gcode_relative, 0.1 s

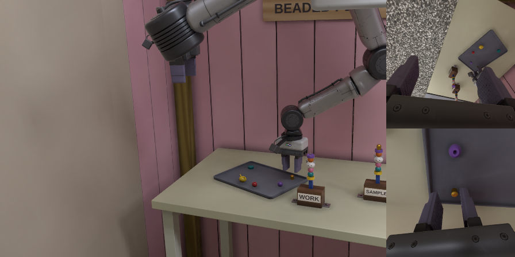R 169 -240 55, 0 1 -100, 95 -30 0, 30. L 449 8 421, 0 0 -100, 0 -100 0, 94. Base. Camera 23 1317 665, 29 -92 -28, -96 -28 -6

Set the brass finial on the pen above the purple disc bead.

T1 G91 G1 X0.5 Y-0.3 Z-1.2 A0.0 B0.1 C-0.2 S30.2
